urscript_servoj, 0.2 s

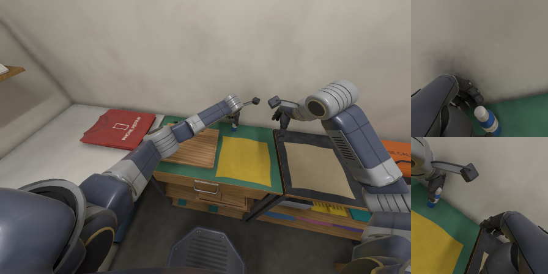R joints 43 70 -59 105 47 -97 41, 528 -195 220, 0 0 -100, 100 0 0, 96, tips 15 -12 123, 21 106 124, 4 106 125, -13 107 122, -28 104 102. L joints -4 68 -61 45 28 -63 69, 695 -48 82, 7 -26 -96, -96 -26 0, 50, tips 15 -15 124, 21 -79 125, 4 -80 125, -12 -80 122, -27 -82 109. Torso joints 551. Base. Camera 111 13 608, 63 12 -77, 18 -98 0
servoj([0.7553, 1.2147, -1.0270, 1.8252, 0.8169, -1.7008, 0.7087]) # right
rq_move(0) # right
set_thumb([0.015, -0.012, 0.123]) # right
set_index([0.021, 0.106, 0.124]) # right
set_middle([0.004, 0.106, 0.125]) # right
set_ring([-0.013, 0.107, 0.122]) # right
set_little([-0.028, 0.104, 0.102]) # right
servoj([-0.0755, 1.1870, -1.0632, 0.7905, 0.4837, -1.0918, 1.2081]) # left
rq_move(123) # left
set_thumb([0.015, -0.015, 0.124]) # left
set_index([0.021, -0.079, 0.125]) # left
set_middle([0.004, -0.080, 0.125]) # left
set_ring([-0.012, -0.080, 0.122]) # left
set_little([-0.027, -0.082, 0.109]) # left
set_torso([0.551])
set_base([0.000, 0.000, 0.0000])

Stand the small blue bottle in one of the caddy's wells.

servoj([-0.0892, 1.1741, -1.0646, 0.7659, 0.4710, -1.0650, 1.2164]) # left
set_thumb([0.015, -0.014, 0.124]) # left
